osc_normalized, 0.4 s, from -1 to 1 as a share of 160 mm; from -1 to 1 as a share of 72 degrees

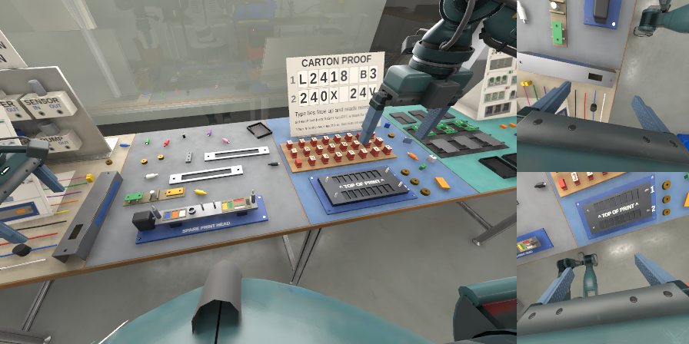R 399 -319 1075, 0 0 -100, 0 -100 0, 110. L 401 391 962, -1 0 -100, -100 3 1, 110. Base. Head -8 45. Camera 110 -12 1301, 70 -10 -71, -14 -99 0

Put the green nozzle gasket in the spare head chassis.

[0.000, 0.000, 0.000, 0.000, 0.000, 0.000, -1.00, 0.000, 0.000, 0.000, 0.000, 0.000, 0.000, -1.00, 0.321, -0.382, 0.026, 0.000, 0.000]
